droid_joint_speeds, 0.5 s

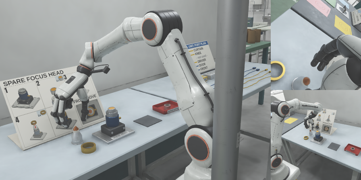R joints 5 25 86 14 86 -126, 636 79 102, 0 -1 -100, 13 99 -1, 59, tips 21 26 177, 34 106 178, 9 107 178, -14 57 94, -30 55 85. Torso joints 433. Base. Camera -292 634 543, 68 -67 -30, -71 -70 -5

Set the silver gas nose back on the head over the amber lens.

[0.01, 0.12, 0.15, 0.15, -0.25, -0.09, 0.57, 0.000, 0.000, 0.000, 0.000, 0.000, 0.000, 0.000, 0.000, 0.000, 0.000, 0.000, 0.000, 0.000, 0.000, 0.000, 0.000, 0.000, 0.000, 0.000]
